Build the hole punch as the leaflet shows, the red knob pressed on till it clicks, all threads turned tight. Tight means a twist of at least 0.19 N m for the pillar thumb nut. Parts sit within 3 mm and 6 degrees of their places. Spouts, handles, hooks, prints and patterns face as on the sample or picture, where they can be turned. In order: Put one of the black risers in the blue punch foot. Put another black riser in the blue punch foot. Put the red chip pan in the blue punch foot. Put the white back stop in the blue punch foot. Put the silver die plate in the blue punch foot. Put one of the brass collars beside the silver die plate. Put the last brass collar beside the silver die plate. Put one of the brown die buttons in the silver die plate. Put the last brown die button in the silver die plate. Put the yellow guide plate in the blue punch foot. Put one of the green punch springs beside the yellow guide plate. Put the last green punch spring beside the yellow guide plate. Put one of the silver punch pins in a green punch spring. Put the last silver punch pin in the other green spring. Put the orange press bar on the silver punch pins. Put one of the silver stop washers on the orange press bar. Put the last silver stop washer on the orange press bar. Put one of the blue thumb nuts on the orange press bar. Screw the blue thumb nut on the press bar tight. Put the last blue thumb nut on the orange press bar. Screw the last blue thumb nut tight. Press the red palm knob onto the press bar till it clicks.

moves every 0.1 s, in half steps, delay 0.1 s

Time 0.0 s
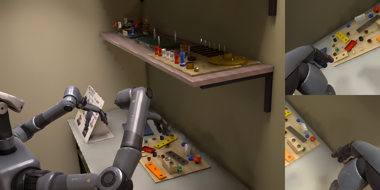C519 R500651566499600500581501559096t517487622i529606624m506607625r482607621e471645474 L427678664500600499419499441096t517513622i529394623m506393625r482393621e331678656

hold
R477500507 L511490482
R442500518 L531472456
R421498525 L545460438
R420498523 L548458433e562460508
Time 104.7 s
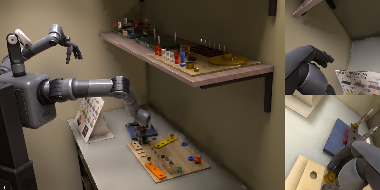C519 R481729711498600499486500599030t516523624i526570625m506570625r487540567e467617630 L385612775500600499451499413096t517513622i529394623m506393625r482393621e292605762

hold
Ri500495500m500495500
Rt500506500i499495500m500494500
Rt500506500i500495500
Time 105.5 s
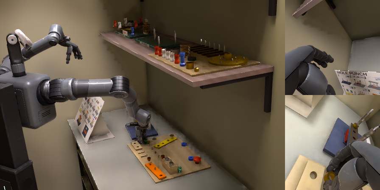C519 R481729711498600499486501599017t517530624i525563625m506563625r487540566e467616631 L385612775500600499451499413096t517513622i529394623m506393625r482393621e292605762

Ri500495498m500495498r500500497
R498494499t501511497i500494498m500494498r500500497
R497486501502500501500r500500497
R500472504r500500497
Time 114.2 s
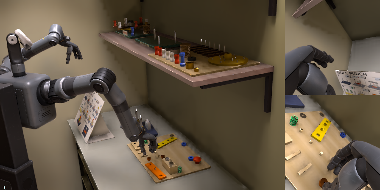C519 R493720658499600500581501559026t517525624i525568625m506568625r487540567e454598598 L385612775500600499451499413096t517513622i529394623m506393625r482393621e292605762

R500504500
hold
hold
R500506500
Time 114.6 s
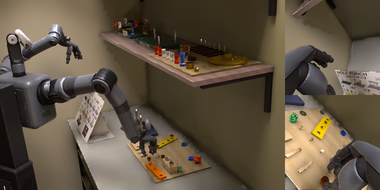C519 R494721657499600500581501558026t517525624i525568625m506568625r487540567e455599599 L385612775500600499451499413096t517513622i529394623m506393625r482393621e292605762

R500514500500502500500
R501522498
R499526497
R498522499
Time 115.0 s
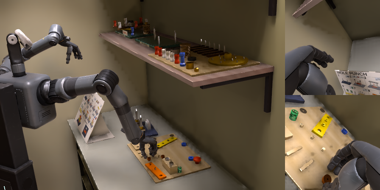C519 R494725657499600500582501558026t517525624i525568625m506568625r487540567e456600601 L385612775500600499451499413096t517513622i529394623m506393625r482393621e292605762

R500516500
hold
hold
hold
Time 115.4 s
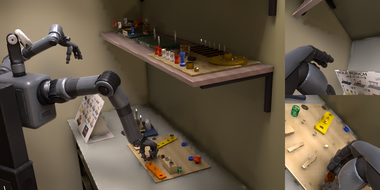C519 R494728657499600500582501558026t517525624i525568625m506568625r487540567e458603603 L385612775500600499451499413096t517513622i529394623m506393625r482393621e292605762

Rt500505500i500495500m500494500
hold
Rt500506500i500495500m500494500
Rt500505500i500495500m500494499
Rt500503500i500495500m500494499
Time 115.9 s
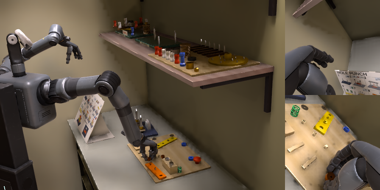C519 R494728657499600500582501558016t517530624i525563625m506563625r487540567e458602603 L385612775500600499451499413096t517513622i529394623m506393625r482393621e292605762

Rt500502499i500499500m500498499
Rt501507498i500499499m500498499r500500499
Rt501511497i500498499m500497498r500500497
R499494502m500496498
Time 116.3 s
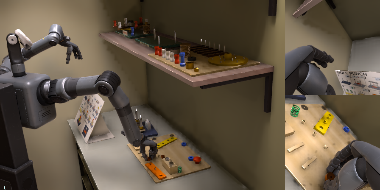C519 R494728657499600500582501558014t517531624i525562625m506561625r487540566e458602603 L385612775500600499451499413096t517513622i529394623m506393625r482393621e292605762

R499484504i500495499m500495498r500500497
R499470514500496500500t500508498r500500497
R496456531500494500500r500500497
R491450555501492498500
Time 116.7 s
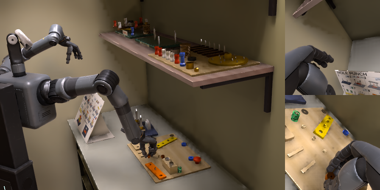C519 R494723660499600500581501559013t517532624i525562625m506561625r487540562e456601601 L385612775500600499451499413096t517513622i529394623m506393625r482393621e292605762

R488450579501488498500r500500497
R486454595500486500500
R485460602500484500500
R487464603500484500500r500501498
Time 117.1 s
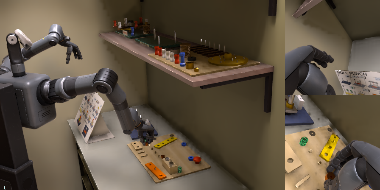C519 R491713678499600500575501566013t517532624i525562625m506561625r487540559e456599601 L385612775500600500451499413096t517513622i529394623m506393625r482393621e292605762

R487464603500484500500
R485464602500484500500
R485462602500484500500r500501499e522506552
R486462604501484498500
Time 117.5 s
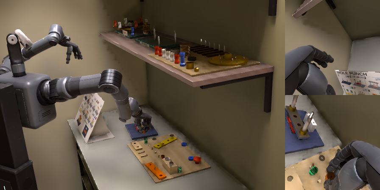C519 R488705700498600500566501575013t517532624i525562625m506561625r487541557e460602609 L385612775500600500451499413096t517513622i529394623m506393625r482393621e292605762

R487462603501484498500
R486464600498484499500
R485464602500484500500
R485468604501486498500
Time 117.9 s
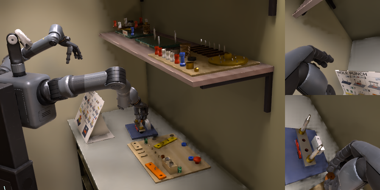C519 R485697723499600499556501583013t517532624i525562625m506561625r487542557e465603622 L385612775500600500451499413096t517513622i529394623m506393625r482393621e292605762

R485472604501484498500e505496584
R488486596500486500500
R490504580500488500500
R493532555500492500500
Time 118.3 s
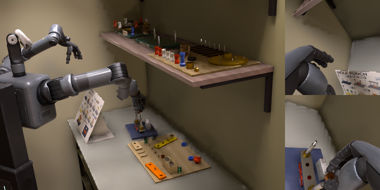C519 R482693745499600499546501589013t517532624i525562625m506561625r487542557e466603640 L385612775500600500451499413096t517513622i529394623m506393625r482393621e292605762

R498560527503496499500
R499578508503498499500
R502584501
R501572498
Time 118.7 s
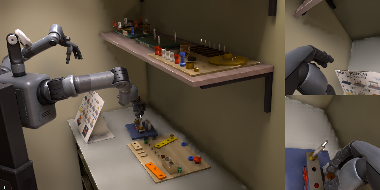C519 R481706751499600499543501590013t517532624i525562625m506561625r487542557e466611650 L385612775500600500451499413096t517513622i529394623m506393625r482393621e292605762

R499552497
R499528497
hold
R500500500
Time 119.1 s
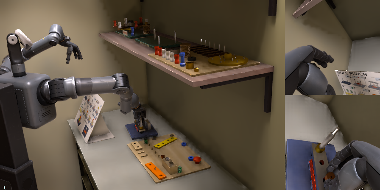C519 R481716751499600500543501590013t517532624i525562625m506561625r487542557e466619652 L385612775500600499451499413096t517513622i529394623m506393625r482393621e292605762

hold
hold
R501504498503500503500
R501508496505500504500
R501510496503500503500
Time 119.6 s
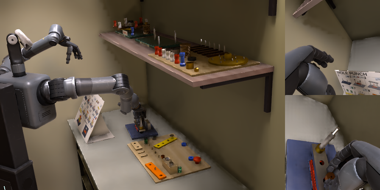C519 R481716751499600500543500590013t517532624i525562625m506561625r487542557e466620652 L385612775500600499451499413096t517513622i529394623m506393625r482393621e292605762

R501508498
R498508499
R498508499
hold
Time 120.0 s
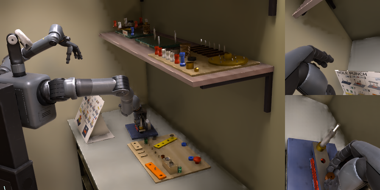C519 R481719750497600502543500590013t517532624i525562625m506561625r487542557e466622652 L385612775500600499451499413096t517513622i529394623m506393625r482393621e292605762

hold
R500500500
hold
Rt501506499i500496499m500497499r500501500
Rt500502500i500499500m500499500
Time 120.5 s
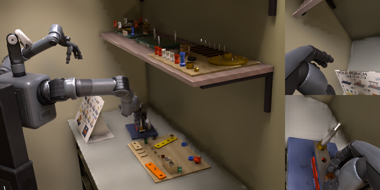C519 R481719750497600502543500590013t517532624i525562625m506561625r487542557e466622652 L385612775500600499451499413096t517513622i529394623m506393625r482393621e292605762

R500500500t500499500i500501500m500501500r500499500
Ri500502500m500501500r500499500
R500498500t500498500i500502500m500502500
R500486500t500498500i500503500m500503500
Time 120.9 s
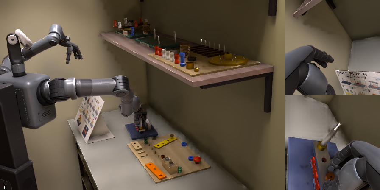C519 R481719750497600502543500590017t516530624i525564625m506563625r487542557e466622652 L385612775500600499451499413096t517513622i529394623m506393625r482393621e292605762

R500470500t500495500i500505500m500506500r500500502e501472496
R498448499r500499505e505454493
R500426500m500503499r500499505
R499416497r500499506
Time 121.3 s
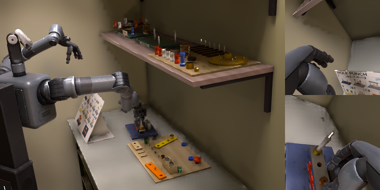C519 R481713751497600502543499590025t516526624i525568625m506568625r487541559e466617651 L385612775500600499451499413096t517513622i529394623m506393625r482393621e292605762

R502414490500502500500r500500505
R508432473500506500500r500500504
R517458451497512501500
R527484427497518501500
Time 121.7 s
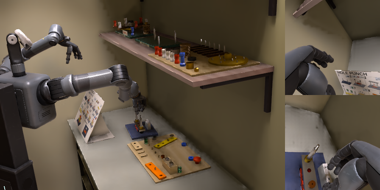C519 R482695746497600502546499589027t516525624i526569625m506569624r487540566e466606644 L385612775500600499451499413096t517513622i529394623m506393625r482393621e292605762

R533504412498522499500r500500501
R534516404498524499500
R534520404500524500500
R534526404500524500500
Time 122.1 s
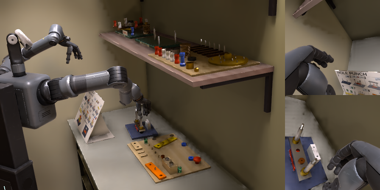C519 R490696727498600502561500579027t516525624i526569625m506569624r487540567e466604629 L385612775500600499451499413096t517513622i529394623m506393625r482393621e292605762

R534528404497522501500
R534530404497522501500
R534528404498524499500
R534528404498524499500
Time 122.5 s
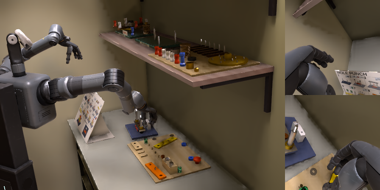C519 R497702705498600501574501567027t516525624i526569625m506569624r487540567e463603616 L385612775500600499451499413096t517513622i529394623m506393625r482393621e292605762

R533528406500524500500
R534530404500524500500
R534530404498522499500
R533530406498522499500
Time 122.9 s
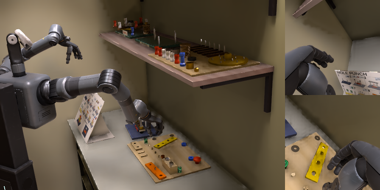C519 R505708684498600501585501552027t516525624i526569625m506569624r487540567e459601607 L385612775500600499451499413096t517513622i529394623m506393625r482393621e292605762

R533532407498524499500
R527538420499520502500
R523542436500516500500
R513538462500510500500
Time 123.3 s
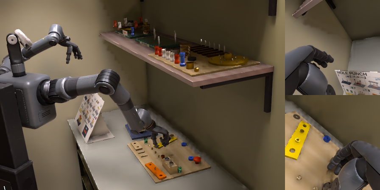C519 R511716665498600501592501538027t516525624i526569625m506569624r487540567e458601603 L385612775500600499451499413096t517513622i529394623m506393625r482393621e292605762

R505530483
R501516496
R500504500
hold
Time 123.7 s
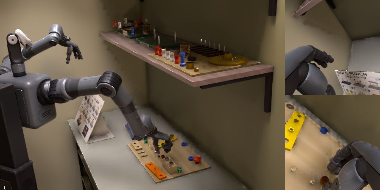C519 R513721661498600501594501535027t516525624i526569625m506569624r487540567e459604605 L385612775500600499451499413096t517513622i529394623m506393625r482393621e292605762

hold
R500506500
R500516500
R498524499e509508516
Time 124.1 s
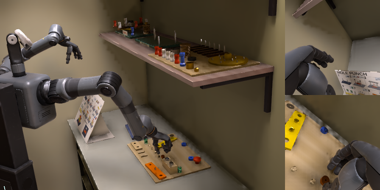C519 R513722661498600501594501535027t516525624i526569625m506569624r487540567e459604605 L385612775500600499451499413096t517513622i529394623m506393625r482393621e292605762

R498526499498502499500e510514517
R499520502e507510514
R499516497500500500500e505510509
R499506502
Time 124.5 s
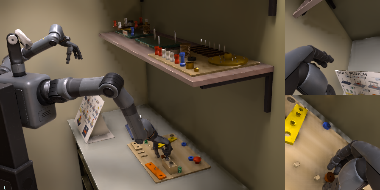C519 R512727661499600500594501534027t516525624i526569625m506569624r487540567e461606608 L385612775500600499451499413096t517513622i529394623m506393625r482393621e292605762

hold
hold
Rt500507499i499493499m500495500
hold
hold
